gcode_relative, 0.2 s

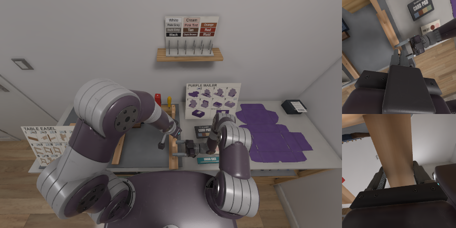R 338 -29 138, 2 100 0, -100 2 0, 70. L 362 -27 301, 31 -21 -93, -59 -81 -1, 6. Base. Head -1 53. Camera 16 -3 925, 60 -1 -80, -2 -100 0

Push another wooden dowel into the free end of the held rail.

T1 G91 G1 X0.0 Y0.0 Z0.0 A0.0 B0.0 C0.0 S59.4
T2 G91 G1 X0.0 Y0.0 Z0.0 A0.0 B0.0 C0.0 S0.4
